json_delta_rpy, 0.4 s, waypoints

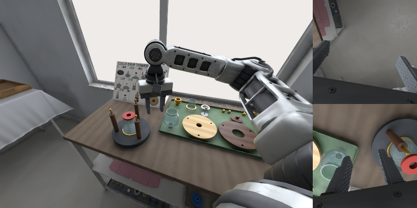R 412 -215 204, 3 0 -100, 26 97 1, 44. L 307 274 470, 0 -1 -100, -34 94 -1, 110. Base. Head -31 35. Camera 116 -45 465, 71 -42 -57, -51 -86 0

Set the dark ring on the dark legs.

{"right": {"position": {"x": -72.7, "y": -130.5, "z": -27.8}, "rotation": {"roll": -0.6, "pitch": -1.8, "yaw": -0.6}, "grip": 0.78}, "left": {"position": {"x": 0.2, "y": -0.1, "z": 0.9}}, "base": {"forward": 0.1, "left": 0.1, "turn_left": 0.0}}
